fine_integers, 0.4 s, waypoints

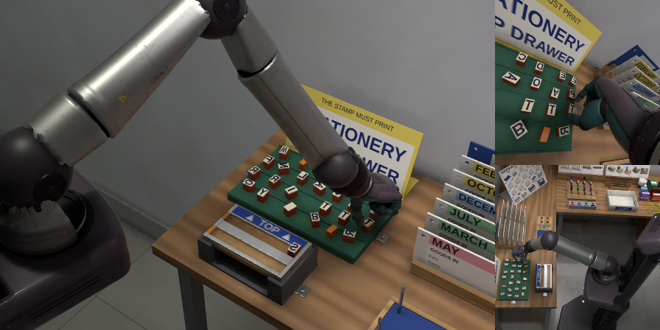R 634 -129 37, 0 0 -100, 100 -6 0, 15, tips 15 25 124, 15 68 125, 6 43 74, -10 41 66, -21 39 60. Base. Camera -167 -778 1087, 46 59 -67, 77 -63 -3
63352,-12870,3744,22877,21516,1,1543,1536,2531,12440,1510,6842,12549,587,4305,7354,-989,4054,6560,-2148,3872,5963,0,0,0

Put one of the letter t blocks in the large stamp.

63274,-13009,2526,22881,21510,9,1558,1524,2487,12432,1539,6820,12541,573,4320,7381,-992,4056,6577,-2094,3883,5904,2,13,0
